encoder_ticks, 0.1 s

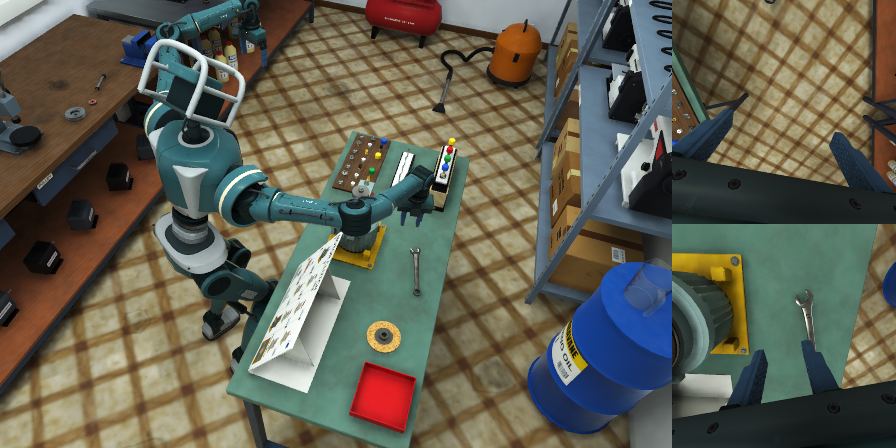R joints 109 61 -119 72 -77 81 -38, 506 -472 950, 0 1 -100, 71 -71 -1, 40. L joints 135 50 -121 73 -65 103 -157, 490 382 1169, -1 0 -100, -8 100 0, 110. Torso joints 384. Base. Camera -414 -1063 2150, 45 47 -76, 75 -66 4
3283,2743,691,2862,1173,2969,1616,40,3579,2613,672,2874,1305,3224,257,110,384,0,0,2048

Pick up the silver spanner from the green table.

3189,2715,698,2748,1193,2905,1531,39,3579,2614,672,2874,1305,3224,257,110,384,0,0,2048
